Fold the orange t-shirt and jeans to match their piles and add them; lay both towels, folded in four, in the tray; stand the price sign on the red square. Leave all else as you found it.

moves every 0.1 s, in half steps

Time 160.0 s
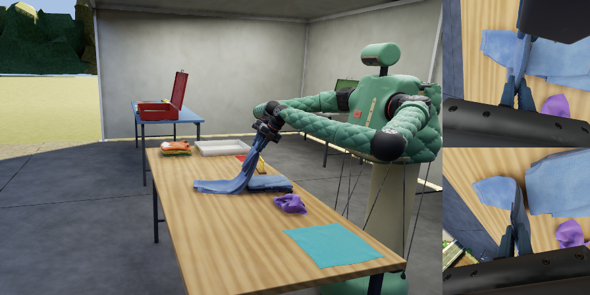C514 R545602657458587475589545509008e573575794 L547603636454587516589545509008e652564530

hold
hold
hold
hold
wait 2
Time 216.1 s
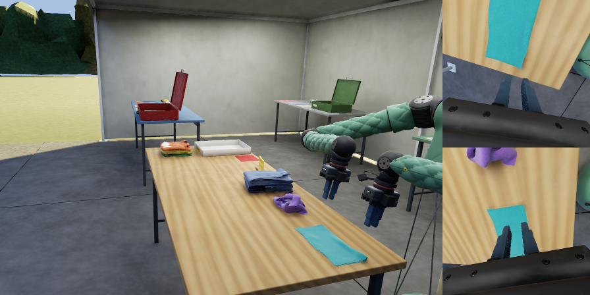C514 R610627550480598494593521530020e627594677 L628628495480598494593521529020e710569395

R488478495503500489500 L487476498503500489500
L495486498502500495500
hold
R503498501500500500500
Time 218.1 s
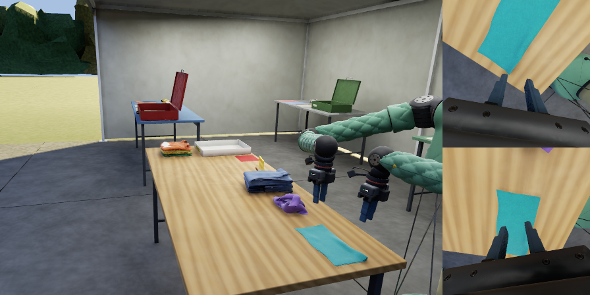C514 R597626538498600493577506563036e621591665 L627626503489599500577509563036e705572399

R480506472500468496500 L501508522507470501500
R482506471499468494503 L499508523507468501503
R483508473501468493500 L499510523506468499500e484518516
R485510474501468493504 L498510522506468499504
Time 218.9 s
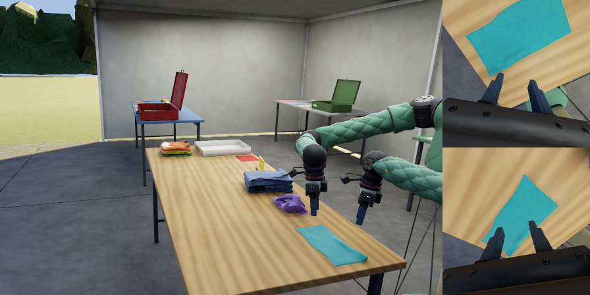C514 R591632526511599496538500593046e617591651 L626632512489599504538501593046e701580404

R500516479500468496500 L493516520504468502500
R503520480499468498503 L490520519502468503503
R503524480500468500500 L489524518499468503500
R504528479499468498500 L488528519499468503500e482524524
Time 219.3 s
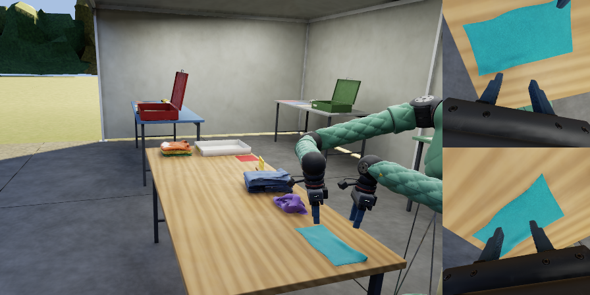C514 R591638521514599499513499599049e617591645 L623638516486599501513501599049e698586408

R503532480499468498500 L484532516499468503500e483526523
R504536482501468497504 L484536516499468503504e484530525
R505538481501466497500 L484540516499466503500
R505538484499468498500 L480538514500468504500
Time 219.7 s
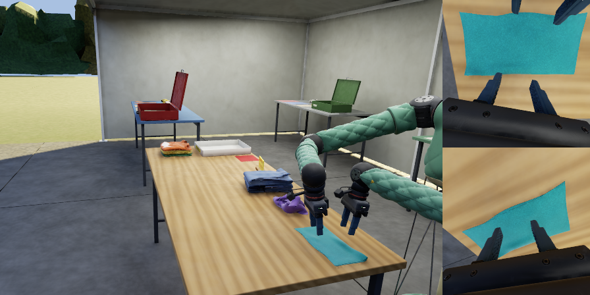C514 R591646517516599503488499599053e616593639 L619646519485599497488501599053e695591413

R506538485499472498500 L482538513502472503500
R506532485499476498500 L484532512501476502500
R506524490500480500500 L487524510499480503500
R504514495500486500500 L492516507499486503500
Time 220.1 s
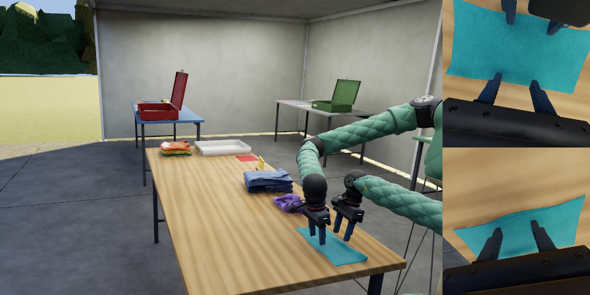C514 R592653514516598506471499596053e617595634 L615653521484598495471500596053e693598418

R503506498 L498506504
hold
L501496502500500500500
L501498502
hold
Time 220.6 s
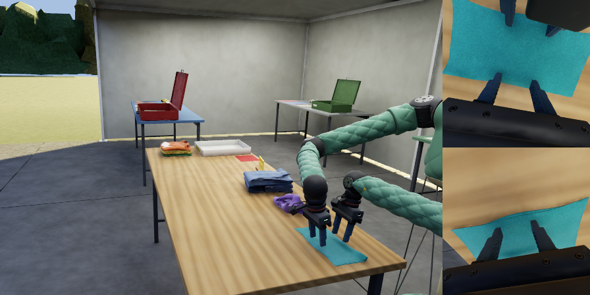C514 R592654514516598506470500595053e617595633 L615654521483598495470500595053e693599419

R501500502 L501500502
R501502502 L501502502
R501506502 L503508501
R503510501 L503510501
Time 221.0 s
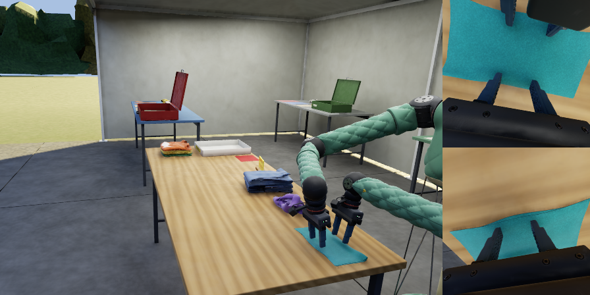C514 R592656514517598506470500595053e617596633 L615656521483598495470500595053e693599419

R503510501 L501510502
R501510502 L501510502
R501508502 L501510502
R503506501 L501508502
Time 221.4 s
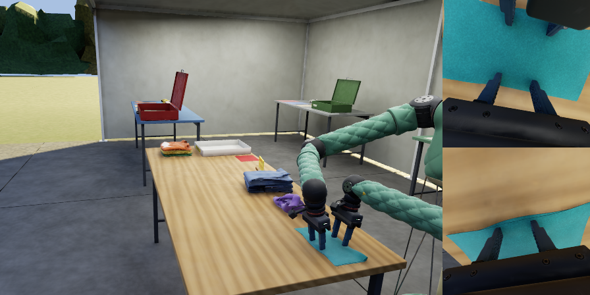C514 R592658514516598506470500595053e617597633 L615658521483598495470500595053e694601419

R504508502 L501504502
R504510502 L501506502
hold
hold
R503510501500500500492 L501506502500500500492
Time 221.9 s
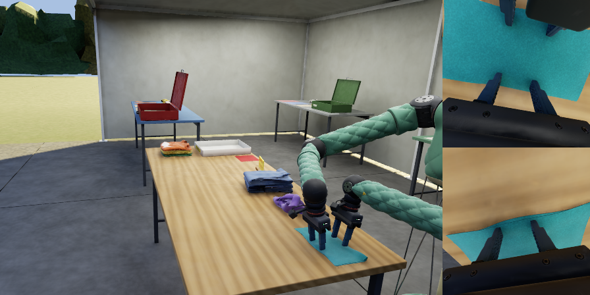C514 R592658514516599505470500595053e618597633 L615658521483598495470500595053e694601420

hold
hold
hold
hold
hold
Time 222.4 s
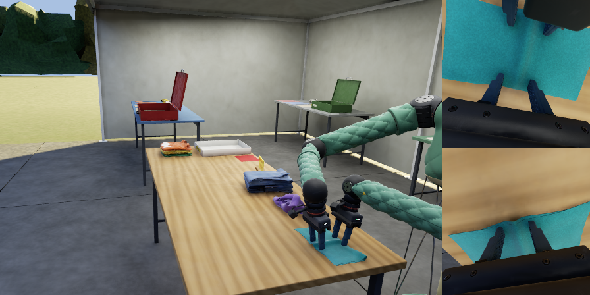C514 R592658514516599505470500595046e618597633 L615658521483598495470500595045e694601420

R502510503502500499490 L501506502500500500490
R502510503502500499490 L501506502500500500490
hold
hold
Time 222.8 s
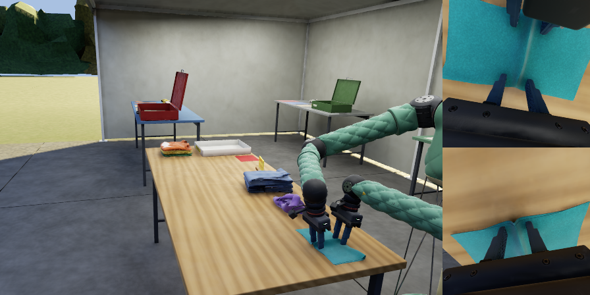C514 R592658514516599505470500595036e618597633 L615658521483598495470500595036e694601420

R504510502500500500492 L503506501500500500492
hold
hold
hold
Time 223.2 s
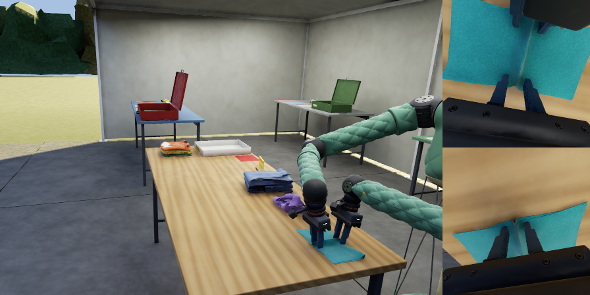C514 R592658514516599505470500595029e618597633 L615658521483598495470500595028e694601420

hold
hold
R502510503500500500490 L503506501500500500490
R502510503500500500490 L503506501500500500490
hold
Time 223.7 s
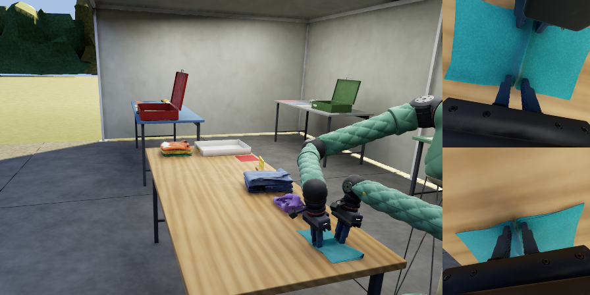C514 R592658514516599505470500595020e618597633 L615658521483598495470500595019e694601420

hold
R504510502501500497491 L503506501500500500492
hold
hold
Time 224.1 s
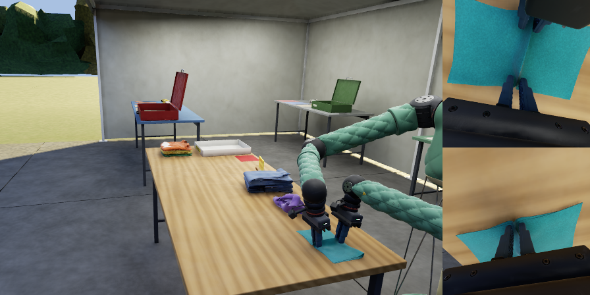C514 R592658514517598505470500595012e618597633 L615658521483598495470500595012e694601420

hold
R505510504500500500494 L501506502500500500494
R504510502500500500494 L501506502500500500494
R502510503 L503506501
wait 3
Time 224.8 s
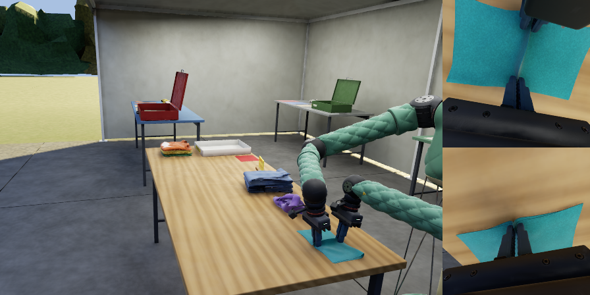C514 R592658514516599505470500595007e618597633 L615658521483598495470500595003e694601420

hold
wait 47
R502500503 L503496501e495496503
R502488503 L503484501e492490502
R504468502 L501466502500500500495e491486500
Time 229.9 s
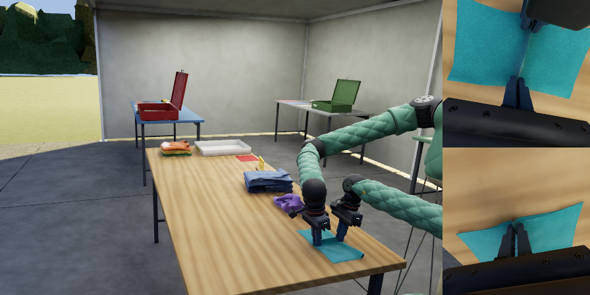C514 R592657514517598505470500595007e617597633 L615656521483598495470500595003e693600419

R504452502 L504452502
R504446502 L504448502
R504448502 L504448502
R502448499 L503450501
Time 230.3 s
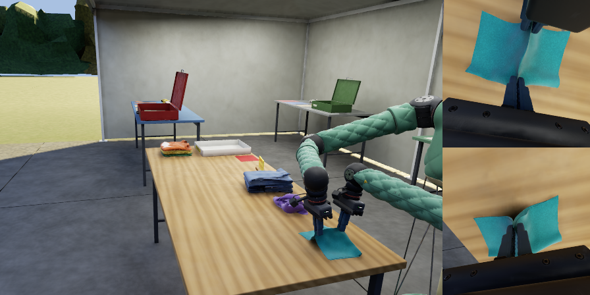C514 R593646515516599505470500595007e616592634 L615645521483598495470500595002e692595418

R500450500500502500500 L500452500500504500500
R498452501500506500500 L499452498500506500500
R499452503500506500500 L499450498499506498500e489474497
R499450503500506500500 L500452500499506498500e489474497
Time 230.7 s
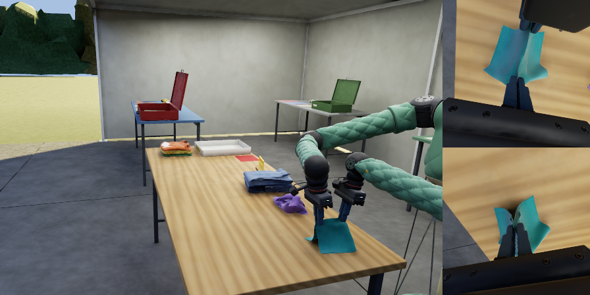C514 R592635515517599505473500596007e614588635 L614635521483598495474500597002e690590417

R498450504500506500500 L499450498500506500500e492476498
R498456504500504500500 L500456496500504500500
R498462501500504500500 L501462497500504500500
R498470501500504500500 L499470498
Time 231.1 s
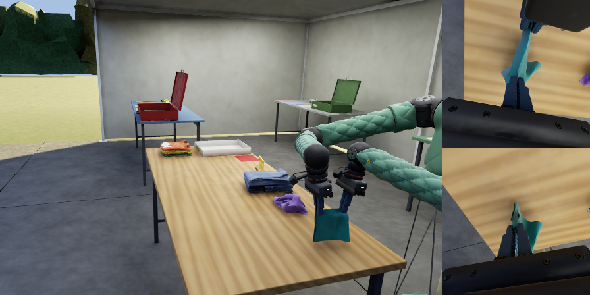C514 R591626515517599504477500597007e613584635 L614626520483598496477500597002e689585416

R499480503 L500480500500502500500
R499488503500502500500 L501488502
hold
L503498501
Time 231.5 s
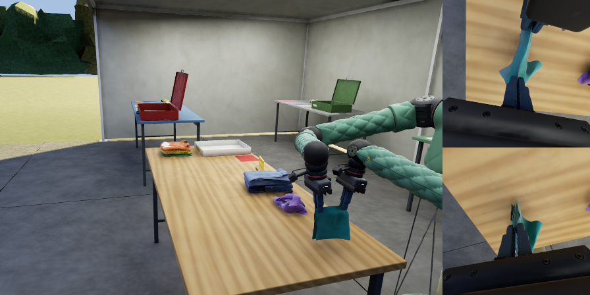C514 R591625515517598504478500598007e613583635 L614624520483598496478500598002e689584416

hold
hold
hold
hold
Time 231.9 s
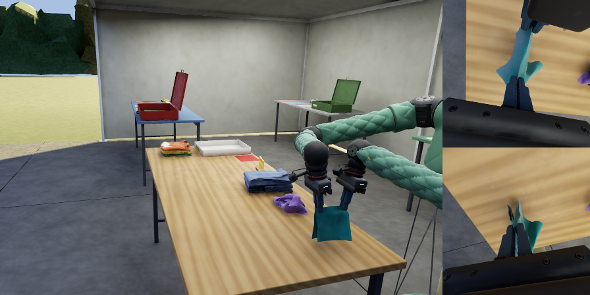C514 R591625515517598504478500598007e613583635 L614625520483598496478500598002e689584416

R503496501 L502496503
hold
hold
R503498501 L503498501
